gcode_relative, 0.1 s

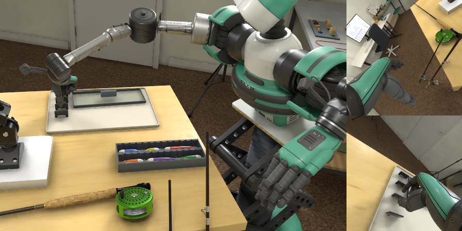R 628 -408 785, -1 -8 -100, -37 -93 8, 9, tips 15 29 125, 15 64 125, 6 44 74, -10 41 66, -22 39 59. L 387 400 967, -1 1 -100, -100 0 1, 96, tips 15 12 123, 21 -106 124, 4 -106 125, -13 -107 122, -28 -104 102. Base. Camera 867 733 1428, -45 -73 -52, -87 48 9

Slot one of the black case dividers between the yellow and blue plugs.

T1 G91 G1 X-0.4 Y0.1 Z-2.0
